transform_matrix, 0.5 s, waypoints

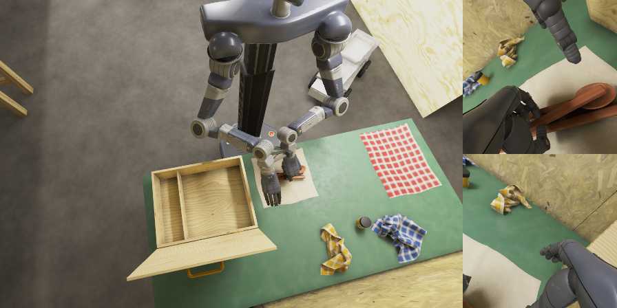R 530 -93 952, 7 11 -99, 100 1 7, 96, tips 15 -12 123, 21 106 124, 4 106 125, -12 107 122, -28 104 102. L 445 9 869, 0 0 -100, -99 -15 0, 2, tips 18 -34 106, 19 -58 108, 6 -45 64, -10 -41 58, -22 -41 52. Base. Camera 766 -342 2060, -38 8 -92, 23 97 0
right matrix: -0.015 0.998 0.066 0.530 0.994 0.008 0.106 -0.093 0.106 0.067 -0.992 0.952; gripper: 0.096; thumb: 0.015 -0.012 0.123; index: 0.021 0.106 0.124; middle: 0.004 0.106 0.125; ring: -0.012 0.107 0.122; little: -0.028 0.104 0.102
left matrix: 0.151 -0.989 -0.002 0.445 -0.989 -0.151 -0.001 0.009 0.001 0.002 -1.000 0.869; gripper: 0.002; thumb: 0.018 -0.034 0.106; index: 0.019 -0.058 0.108; middle: 0.006 -0.045 0.064; ring: -0.010 -0.041 0.058; little: -0.022 -0.041 0.052
base: 0.000 0.000 0.000

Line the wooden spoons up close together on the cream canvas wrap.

right matrix: -0.015 0.998 0.066 0.531 0.994 0.008 0.105 -0.093 0.104 0.067 -0.992 0.952; thumb: 0.015 -0.012 0.124; index: 0.022 0.106 0.124
left matrix: 0.150 -0.989 -0.002 0.445 -0.989 -0.150 -0.001 0.009 0.000 0.002 -1.000 0.871; gripper: 0.000; thumb: 0.018 -0.036 0.105; index: 0.019 -0.055 0.107; ring: -0.011 -0.041 0.058; little: -0.021 -0.041 0.052
